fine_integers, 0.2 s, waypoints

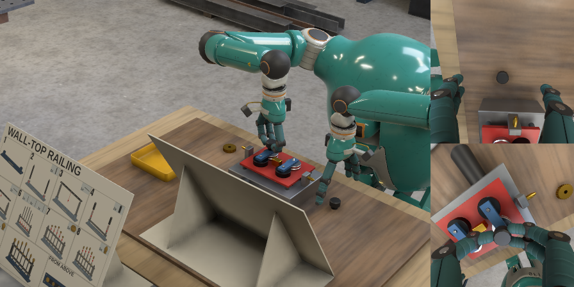R 449 -34 109, -1 0 -100, -37 -93 0, 18, tips 0 -20 129, 12 16 131, -12 16 131. L 414 164 77, 0 2 -100, 99 15 0, 126, tips 0 76 145, 12 -74 147, -12 -74 147. Base. Camera 1591 1067 1082, -56 -65 -52, -76 65 1
44863,-3423,10859,-30834,5918,173,1832,0,-1971,12921,1152,1565,13052,-1152,1577,13079,41441,16432,7721,-20485,-23715,-206,12610,0,7563,14546,1152,-7390,14655,-1151,-7397,14681,0,0,0

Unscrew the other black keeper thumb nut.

44946,-3480,10859,-30509,7390,172,1793,0,-2071,12921,1152,1664,13052,-1151,1677,13079,41452,16421,7723,-20485,-23714,-207,12610,0,7552,14552,1152,-7352,14671,-1152,-7350,14698,3,-1,0
